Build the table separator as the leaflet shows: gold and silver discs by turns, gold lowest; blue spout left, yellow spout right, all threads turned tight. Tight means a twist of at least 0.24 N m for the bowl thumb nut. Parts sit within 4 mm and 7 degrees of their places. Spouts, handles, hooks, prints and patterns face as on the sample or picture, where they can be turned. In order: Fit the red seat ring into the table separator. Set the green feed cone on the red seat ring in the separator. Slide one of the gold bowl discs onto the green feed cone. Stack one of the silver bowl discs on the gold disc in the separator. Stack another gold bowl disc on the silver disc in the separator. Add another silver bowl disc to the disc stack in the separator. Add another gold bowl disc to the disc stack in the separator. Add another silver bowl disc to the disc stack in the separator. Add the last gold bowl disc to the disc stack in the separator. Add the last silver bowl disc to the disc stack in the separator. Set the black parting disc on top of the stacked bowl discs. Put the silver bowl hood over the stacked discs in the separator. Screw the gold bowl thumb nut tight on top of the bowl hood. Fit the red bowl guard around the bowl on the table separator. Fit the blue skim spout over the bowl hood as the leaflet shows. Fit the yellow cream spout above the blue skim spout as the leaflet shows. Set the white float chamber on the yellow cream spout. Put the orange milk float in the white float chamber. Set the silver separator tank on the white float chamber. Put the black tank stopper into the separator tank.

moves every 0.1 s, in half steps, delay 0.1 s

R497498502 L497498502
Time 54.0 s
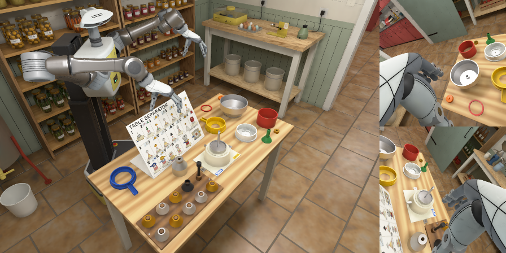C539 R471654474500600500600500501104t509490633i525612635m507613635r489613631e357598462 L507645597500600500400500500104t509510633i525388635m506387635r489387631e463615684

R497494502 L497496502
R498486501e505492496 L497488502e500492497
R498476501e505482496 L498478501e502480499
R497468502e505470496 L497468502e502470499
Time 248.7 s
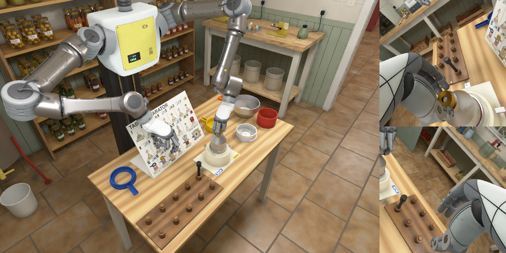C539 R473672429501600500595499467048t513519634i525583635m507583635r489543571e363605418 L533695482499600501553500585033t514477635i525428635m507429635r489456571e560574553

L515498507498560497500t501491499m500501500e546628585
L501496504498562501500t501488498i499502499m500503498r500500497
L497498502500576500500t501485497i499507498m500507497
L495498504500592500500t501488497r500500497e481570460
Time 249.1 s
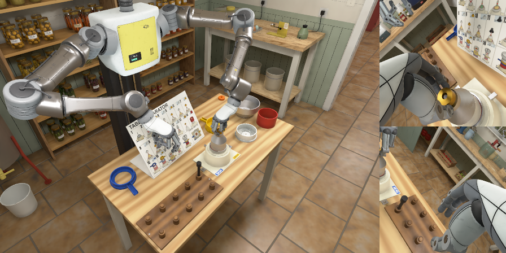C539 R474671430501600500594499467048t513519634i525583635m507583635r489543571e363605418 L535695482501600500585499552027t515471634i526426636m507428636r489456569e565597563

L496498505501600502500t501487497i499509498m500508498r500500497
L498498504501602502500t501487497r500500497e458536414
L498498504501602502500t501487497r500500497
L499498506502602499500t501487497r500499497e450516417
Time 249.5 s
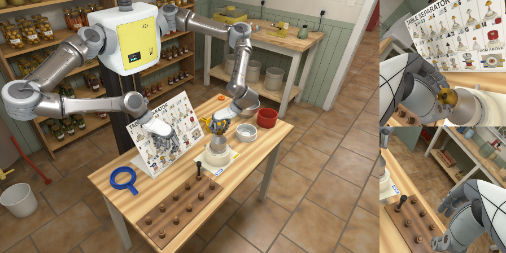C539 R473672430501600500594499467048t513519634i525583635m507583635r489543571e363605418 L535695482500600499598500480026t515471634i526427636m507429636r489456566e558605548

L499498506500602497500t501487497m500507497r500499497
L499498506500602497500t501487496r500499497e451496425
L501498504502600499500t501487496e453486435
L501496504502600499500t501486496i499507498r500499498
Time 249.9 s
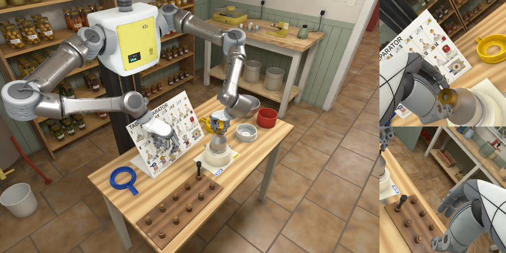C539 R473671430501600500594499467048t513519634i525583635m507583635r489543571e363605418 L535695482499600499557500418026t515471634i526428635m507430635r489455562e549604534

L502496503500600497500t501486496e471488464
L502496503500600497500t501486497r500499499
L502496503499588498500t500486497
L502496503499568498500t500489498i499506499m500506498e495484489
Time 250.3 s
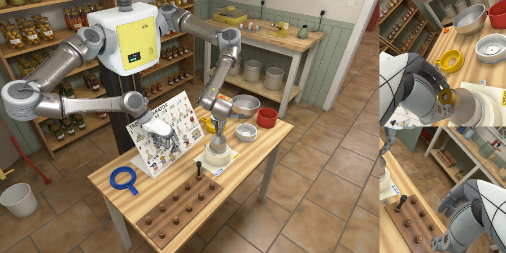C539 R473671430501600500594499467048t513519634i525583635m507583635r489543571e363605418 L534695482500600500485500401026t515471634i526428635m506430635r489454560e545601530

L502496503499520498500t500495499i500503499m500503499
L502496503500470500500t500500499i500499500m500499500
L501498502500430500500
L501498502500408500500t500500499i500498500m500499500e501524504
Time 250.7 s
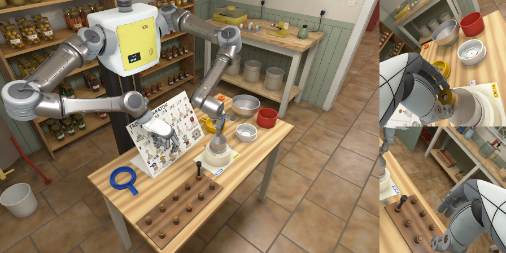C539 R473671430501600500594499467048t513519634i525583635m507583635r489543571e363605418 L535695482500600500482500402029t515473634i526428635m506428636r489454560e546601530

L500498503500400500500t500501500
L498500504498398501500t500502500i500497500m500499499e518514524
L498500504498396501500t500503500i500497500m500498499
L500498503498396501500e534504547
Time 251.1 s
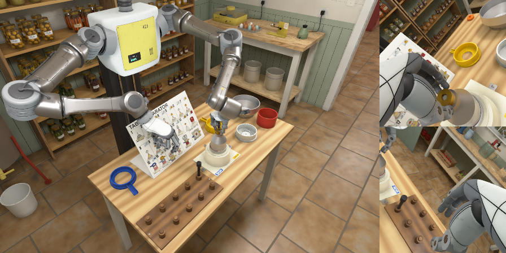C539 R473671430501600500594499467048t513519634i525583635m507583635r489543571e363605418 L535695482501600500553500415032t515474633i526425635m507426636r489454560e550604535

L501498504498396501500t500500501r500501501
L498498504498398501500t500500501m500498500r500502505
L498498504498398501500r500501506e544494574
L500496503497398502500t500499500i500501500m500501500r500502510e541482574
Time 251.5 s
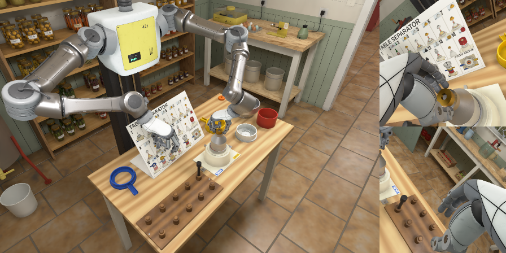C539 R473671430501600500594499467048t513519634i525583635m507583635r489543571e363605418 L535695482502600501597499475036t514475634i526423635m507423635r489455563e559602550

L500496503497410502500t501496500i500505500m500505500
L498496504498430504500t501495500e521478546
L498498504498476504500t501495500i500505500m500505500r500500501
L498498501498528501500t500501500i500501500m500501500
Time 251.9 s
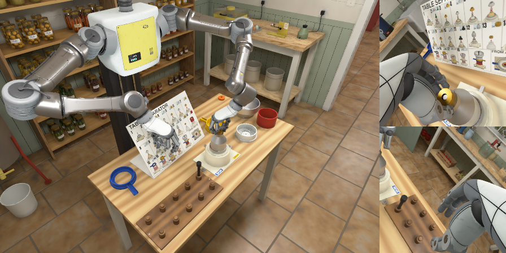C539 R473671430501600500594499467048t513519634i525583635m507583635r489543571e363605418 L535695482500600501595499531029t515472634i526427636m507427636r489457572e564598560

L500500500500566500500t500495499i499502499m500503499r500500499
L498500501500588500500t501490498i499505499m500505498r500500497e464532430
L498498504500598500500t501485496i499507498m500507497
L498498504500602500500t501486496r500500497e450516417
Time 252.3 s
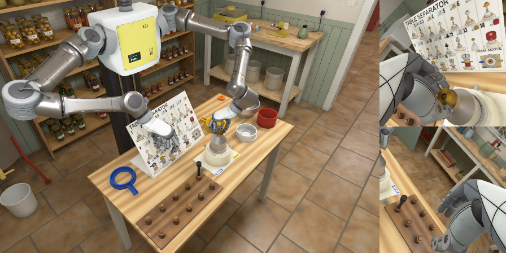C539 R473672429501600500594499467048t513519634i525583635m507583635r489543571e363605418 L535695482500600500598500479027t515471634i526428635m506428635r489457570e558604548

L498498504502602499500t501486496i499508498m500507497r500500497
L498496504502602499500t501486497m500507498r500500497e451502432
L500496503502600499500t501486497r500500497
L500498503500600497500t501485496r500499497e463492453
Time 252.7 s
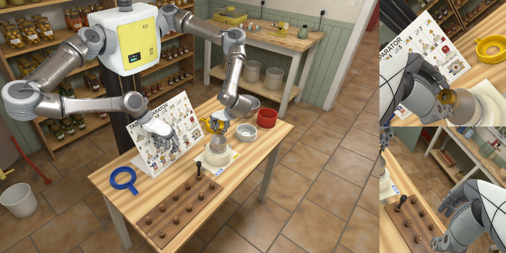C539 R473672429501600500594499467048t513519634i525583635m507583635r489543571e363605418 L535695482499600500556500417027t515471634i526428635m506428635r489457566e549604534

L501496504500602497500t501486496r500499497
L501496504500600497500t501486496r500499497
L500498503499586498500t501485496e489484485
L500498503500568500500t501485496r500499498
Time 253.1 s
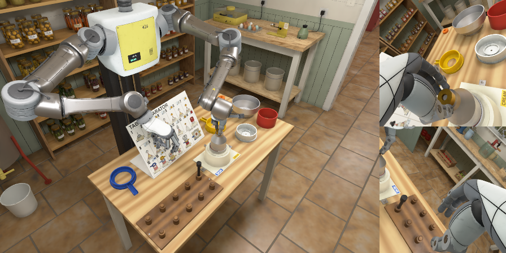C539 R473671430501600500594499467048t513519634i525583635m507583635r489543571e363605418 L535695482500600500485500401026t515471634i526428635m506429635r489456562e546601530

L500498503500542500500t501486497
Lt500486497r500498499
L501498504t500486497
Lt500486496
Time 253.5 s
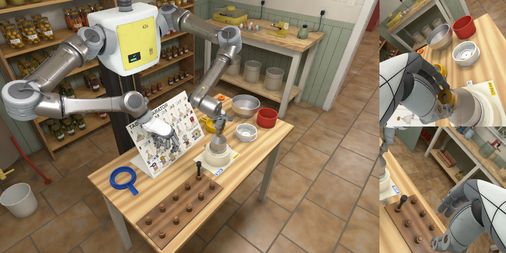C539 R473671430501600500594499467048t513519634i525583635m507583635r489543571e363605418 L535695482500600500461500408026t515471634i526429635m506429635r489454560e546600530

Lt500488497i499506498m500505498
L501498504500480500500t500495499i500503499m500502499
L501498504500456500500t500501500i500499500m500499500
L500498503500430500500e495516496
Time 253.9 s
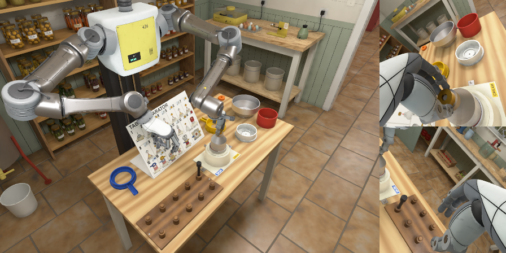C539 R473671430501600500594499467048t513519634i525583635m507583635r489543571e363605418 L535695482500600500476500403028t515472634i526428635m506428635r489453560e546601530

L500498503500412500500i500498500m500499500
L500498503500414500500t500500499i500499500
L501500504500430500500t500502500i500498500m500498500
L501498504500458500500t499503500i500497500m500497500
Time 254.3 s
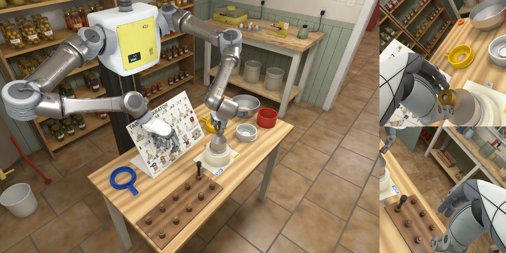C539 R473671430501600500594499467048t513519634i525583635m507583635r489543571e363605418 L535695482500600501536500407031t515473634i526426635m506426635r489453560e547604533

L500498503
L497498502498498501500m500498500r500501503
Lt500499500i499501500m501501500r500503511e495498494
Lt501495500i499505500m501505500
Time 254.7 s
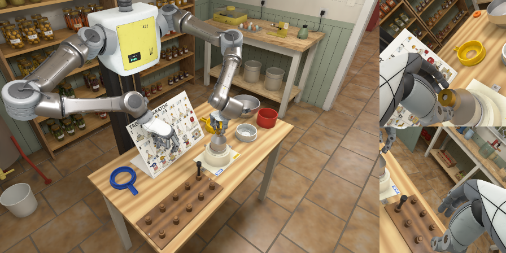C539 R473671430501600500594499467048t513519634i525583635m507583635r489543571e363605418 L535695482500600500542500409035t514475634i526424635m506424635r489455564e548604533

L502498503
Lt501496500i500504500m500505500
Lt500496499i500502499m500502499
Lt502480494i499509497m499510496r500500498
Lt504466487i498516495m499516493r500500497
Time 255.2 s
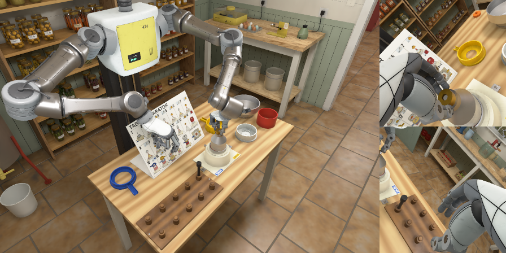C539 R473671430501600500594499467048t513519634i525583635m507583635r489543571e363605418 L535695482500600500542500409028t515472634i525428635m507428635r489456571e548604533

Lt505460483i498519494m499519491r500500497
Lt504461483r500500497
Lt504461483i497520493m500520491r500500497
Lt504461483r500500497
